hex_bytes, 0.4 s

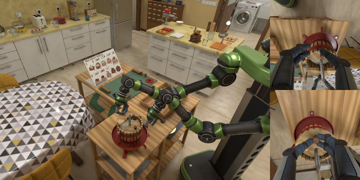R -68 844 858, 5 100 4, 67 -6 74, 7, tips 0 -12 144, 12 13 146, -12 10 145. L 113 837 746, -13 98 14, -72 1 -69, 25, tips 0 22 146, 12 -20 147, -12 -20 146. Base. Camera 1844, 1 60 80, 100 -2 0

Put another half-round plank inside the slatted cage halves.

7507DC86F8167BF832FFF800800800800800800800800800800800800800800800CE1800800800800800800800800800800800800
